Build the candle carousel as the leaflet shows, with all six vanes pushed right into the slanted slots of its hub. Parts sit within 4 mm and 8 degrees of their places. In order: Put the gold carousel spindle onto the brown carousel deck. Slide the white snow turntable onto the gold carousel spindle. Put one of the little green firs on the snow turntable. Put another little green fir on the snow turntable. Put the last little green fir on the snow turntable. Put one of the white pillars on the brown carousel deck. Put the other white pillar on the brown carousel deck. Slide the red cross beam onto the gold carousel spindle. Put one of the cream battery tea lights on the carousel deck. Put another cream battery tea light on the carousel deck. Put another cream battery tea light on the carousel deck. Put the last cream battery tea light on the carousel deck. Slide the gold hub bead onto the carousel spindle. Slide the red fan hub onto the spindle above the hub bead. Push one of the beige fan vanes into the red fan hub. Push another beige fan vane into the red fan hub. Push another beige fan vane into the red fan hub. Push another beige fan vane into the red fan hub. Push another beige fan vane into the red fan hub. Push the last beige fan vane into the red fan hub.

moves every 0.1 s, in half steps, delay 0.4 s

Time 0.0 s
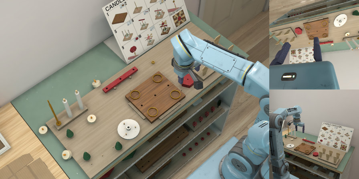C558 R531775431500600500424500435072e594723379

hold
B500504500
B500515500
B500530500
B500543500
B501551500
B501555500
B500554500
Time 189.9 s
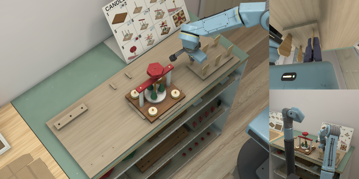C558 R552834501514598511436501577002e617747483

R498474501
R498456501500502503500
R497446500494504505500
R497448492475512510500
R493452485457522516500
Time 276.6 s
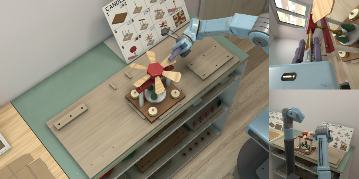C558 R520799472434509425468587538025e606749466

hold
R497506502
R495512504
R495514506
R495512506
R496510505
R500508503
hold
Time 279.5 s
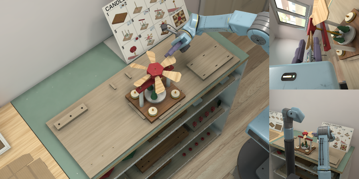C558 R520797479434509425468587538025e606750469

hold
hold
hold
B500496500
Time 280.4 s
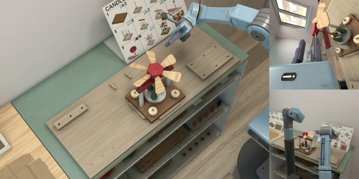C558 R521791487434509425468587538025e607750474

B499454501
B499465500
B499480500
hold
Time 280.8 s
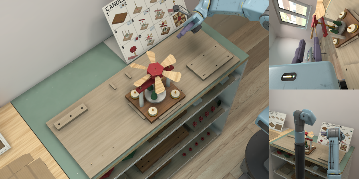C558 R533791497434509425468587538025e620750484

hold
hold
hold
hold
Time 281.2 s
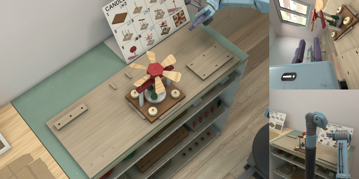C558 R547791507435509425468587538025e632750494

hold
R500508480514500499475
R498518458529500498500
R495526435543500497500
R495534425553502497500
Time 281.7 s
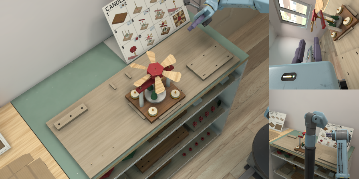C558 R546791507435509425468587538025e632750494

R496534420559502497500
R497534421559502497500
R495534422558502496500
R495532422559500494500
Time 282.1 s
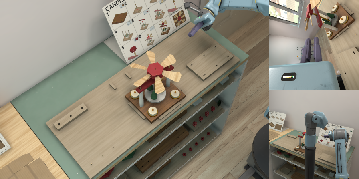C558 R545795499435524428469578555002e634747486

R494534421560500496500
R497534424560502496500
R496530427558502496500
R496528430555502495500
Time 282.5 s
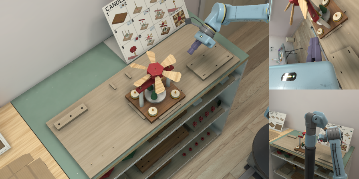C558 R544801483435551443471552580000e640740469

R493528432555502495500
R488526433555502495500e504532398
R479526438556502497500e495548392
R467524447556502497500
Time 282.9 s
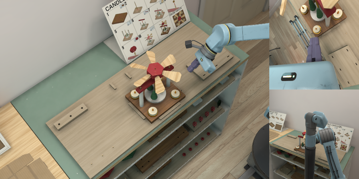C558 R543809465438574475472508596000e645738451

R455524449556500497500
R444522457556500497500
R438520470553502497500
R442524481542502498500
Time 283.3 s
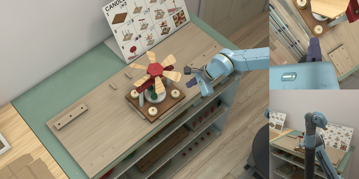C558 R541815451440579508472470591000e646745430

R448528495530500499500
R456530512517500499500
R464532515510500500500
R468532520
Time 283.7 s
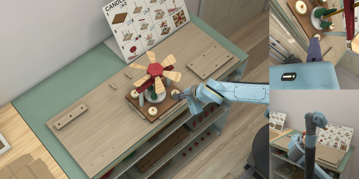C558 R529819442442571539471437572000e638769406

R472530522
R476528524500500500500
R478524520
R486516511
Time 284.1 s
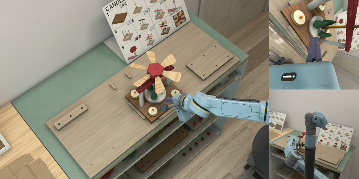C558 R519826443443564550471426561000e629784404

hold
hold
hold
hold
